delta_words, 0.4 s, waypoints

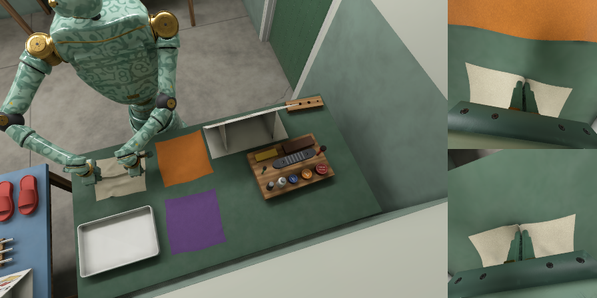R -617 1186 348, 0 100 1, -22 -1 98, 2. L -416 1185 387, 0 100 0, 19 1 -98, 3. Base. Camera 2000, 0 92 39, 100 0 0

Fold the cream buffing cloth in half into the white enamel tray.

R up 35 tipaway 0 close 2 L right 1 up 35 near 1 open 3 B500500500
